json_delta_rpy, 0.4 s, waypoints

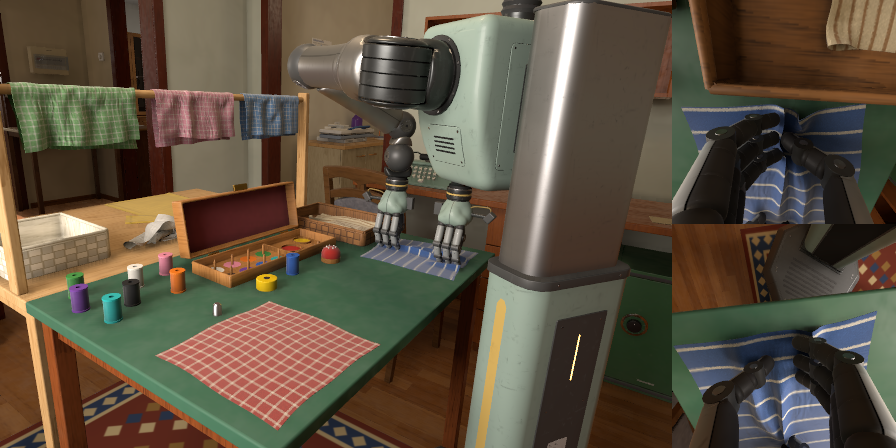R 242 -68 20, -1 1 -100, -51 86 1, 21, tips 0 -20 146, 23 18 147, 0 18 147, -23 20 148. L 395 16 17, -1 2 -100, 51 -86 -2, 0, tips 0 6 142, 23 -14 145, 0 -12 145, -23 -7 145. Base. Camera -609 633 389, 88 -39 -27, -40 -92 4

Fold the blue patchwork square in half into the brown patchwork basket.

{"right": {"position": {"x": 1.8, "y": 1.4, "z": 8.8}, "rotation": {"roll": 0.1, "pitch": 0.1, "yaw": 0.1}, "grip": 0.17, "thumb": {"thumb_x": 0.0, "thumb_y": -0.7, "thumb_z": -1.1}, "index": {"index_x": 0.0, "index_y": 0.7, "index_z": 0.7}, "middle": {"middle_x": 0.0, "middle_y": 0.6, "middle_z": -1.0}, "ring": {"ring_x": 0.0, "ring_y": -1.2, "ring_z": -0.8}}, "left": {"position": {"x": 0.5, "y": -1.1, "z": -3.1}, "rotation": {"roll": -0.4, "pitch": 0.0, "yaw": -0.1}, "thumb": {"thumb_x": 0.0, "thumb_y": -3.5, "thumb_z": -1.7}, "index": {"index_x": 0.0, "index_y": 2.5, "index_z": -0.4}, "middle": {"middle_x": 0.0, "middle_y": 5.1, "middle_z": -1.0}, "ring": {"ring_x": 0.0, "ring_y": 1.0, "ring_z": -0.1}}}
